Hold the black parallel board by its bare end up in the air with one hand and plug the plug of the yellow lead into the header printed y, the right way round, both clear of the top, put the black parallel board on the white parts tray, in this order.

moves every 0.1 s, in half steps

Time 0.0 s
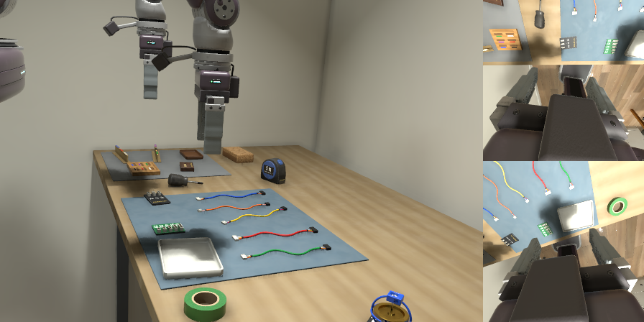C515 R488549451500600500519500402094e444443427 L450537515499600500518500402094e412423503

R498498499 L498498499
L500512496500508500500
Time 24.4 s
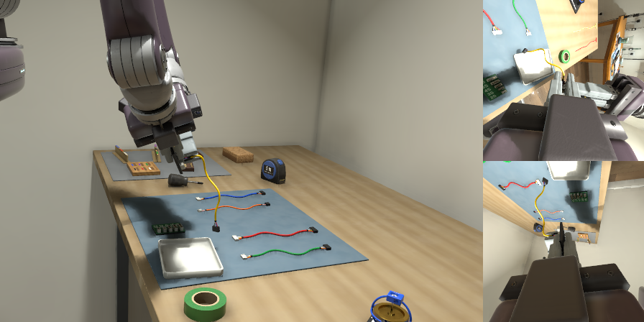C515 R475552444513570570408535483008e444446401 L480555448534564431487431429012e434453489

hold
L501496503498498499510
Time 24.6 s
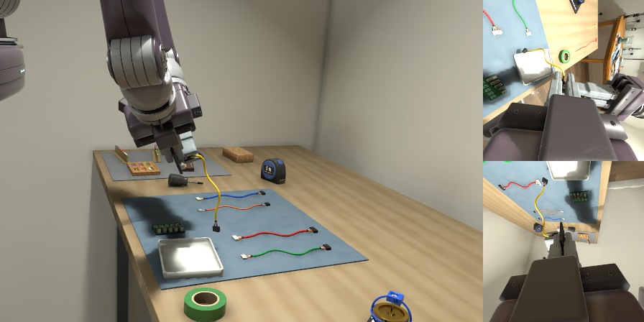C515 R475552444513570571408535483008e444446401 L480555448534564431487431429014e434453489

L501496503498498499506
hold
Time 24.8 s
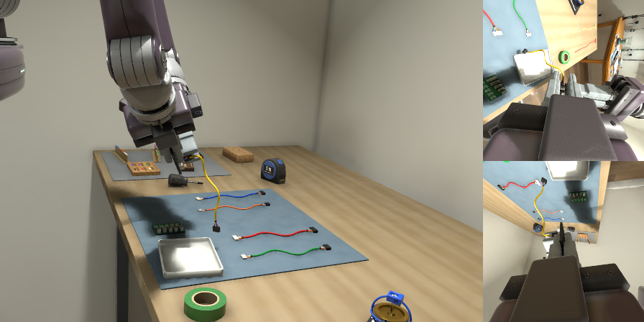C515 R474552444513570570408534483008e444446401 L481554449535564431488430429018e434453490

hold
L497496503
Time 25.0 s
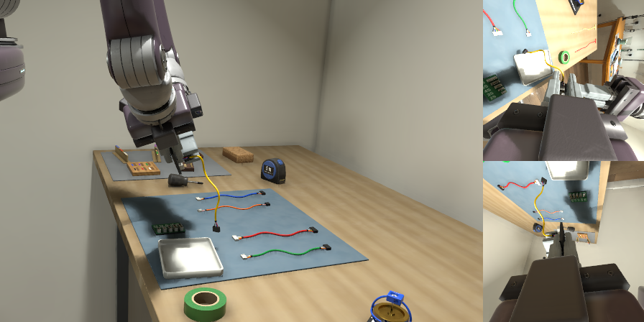C515 R474552444513570570408534483008e444446401 L481554449535564431488430429018e434453490

L495486511
L493478521499498502500
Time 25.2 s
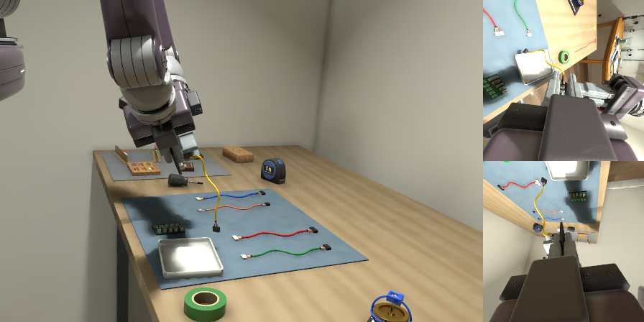C515 R474552444513570570408534483008e444446401 L480553450535564431488430429018e434453490

L491472527496492509500
R497498501499496497500 L489470526490484518500
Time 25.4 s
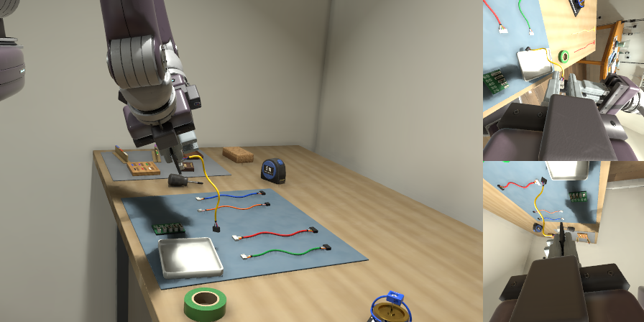C515 R474552444513570570408534482008e444446401 L479550453535564431494428430018e432450492

R498498499497486486500 L488474517485472529500
R500498500496476474500 L487482510482466538500
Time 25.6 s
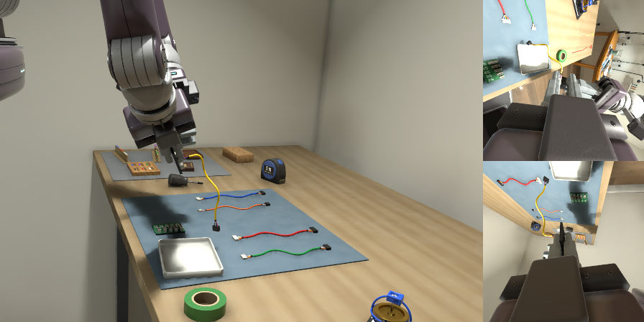C515 R474552444512570570410538478008e444446401 L478548454536564431505425434018e431447494

R500498500493466466500 L488484502478462541500
R500498500491462461500 L488486497478462541500
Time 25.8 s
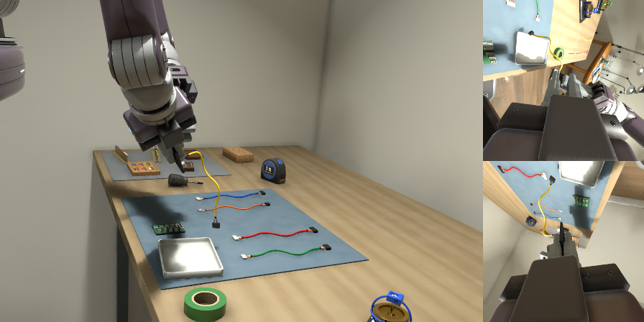C515 R475552444512570570422551464008e443447401 L477546455536563431530423445018e431445494

R500498500491460459500 L488488493478464541500
R500496500491460459500 L486492492480464541500
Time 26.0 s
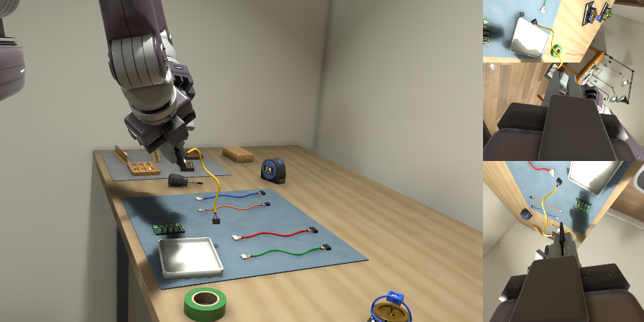C515 R475552444513570570436560452008e442447401 L476545454535563431549425456018e430444493

R500496500491460461500 L485494489480462541500
R498498499491460461500 L488492488479462539500
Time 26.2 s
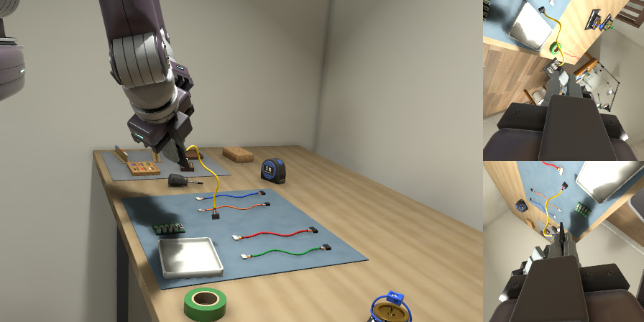C515 R475552444513570570454567442008e441447401 L475545453536563431565430470018e430443493

R497498501491460459500 L488492488479464539500
R500498500491460459500 L486494487478464541540
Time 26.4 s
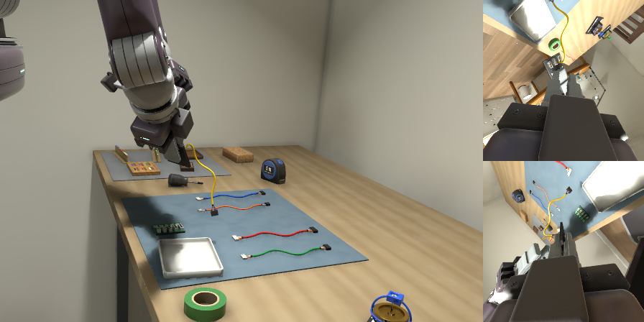C515 R475551444513570570473571434008e440448401 L474544451536563431578439484022e430442492

R500498500491460459500 L486494487478464541540
R500498500491460459500 L484494487479464539523
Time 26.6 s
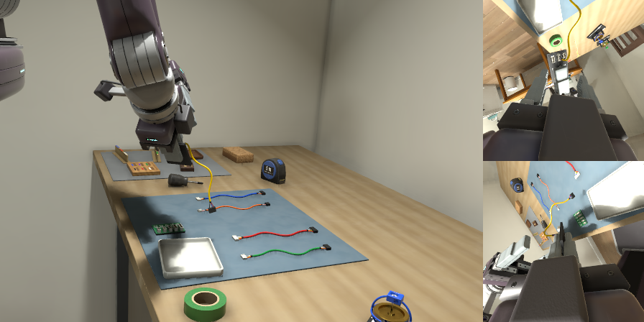C515 R475552444513570570494571430008e439448401 L472543450536563431587451500060e430442491

R499498502491460461500 L485492485481468533500
R500496500492462462500 L486494487486476527500
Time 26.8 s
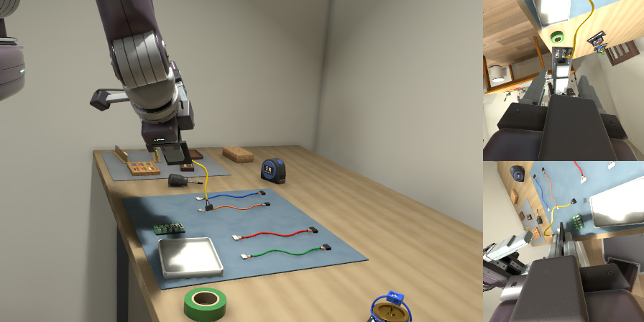C515 R475551444513570570515568428008e438449401 L471543448536562431591462513061e430441490

R500496500493466466500 L492496494494488515500
R500498500494474473500 L498502495
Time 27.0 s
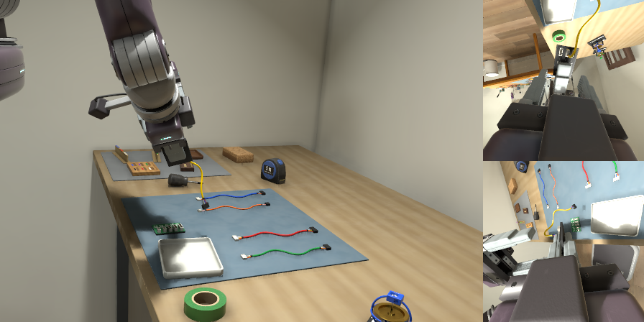C515 R476551444513570570531564430008e437449401 L471543448536563431592466517061e429440489

R497498501497486486500 L505512483498500499500
R497498501 L510520476
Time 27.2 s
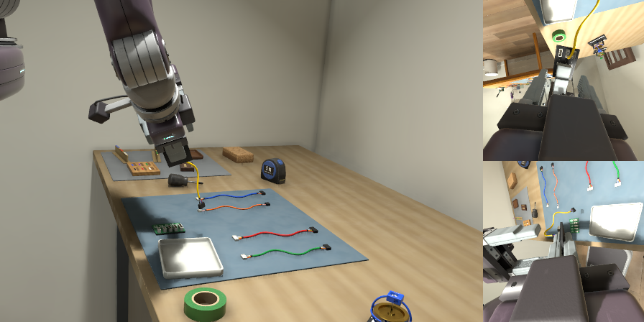C515 R476551444513570570536562431008e436449401 L471544446536563431592466517061e430442488

L507512483500500500500
L500502496
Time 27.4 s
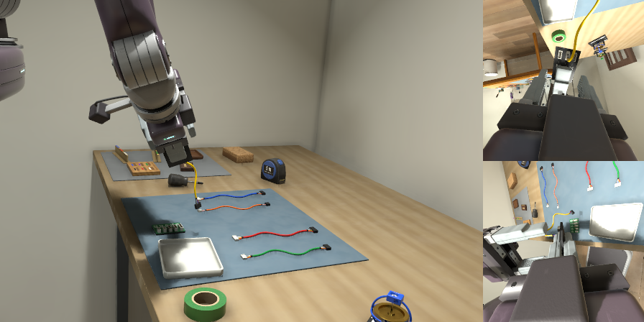C515 R476551444513570570536562431008e436449401 L473546444536563431592466517061e431443486

hold
hold
